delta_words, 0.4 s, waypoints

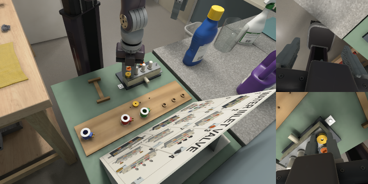R 13 463 446, 0 100 1, -100 0 -2, 23. L 227 350 748, 0 100 0, -49 0 -87, 94. Base. Camera 536, 9 79 60, 99 -11 0

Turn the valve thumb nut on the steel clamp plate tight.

R right 0 tipnear 1 cw 52 close 22 L right 0 B500500500
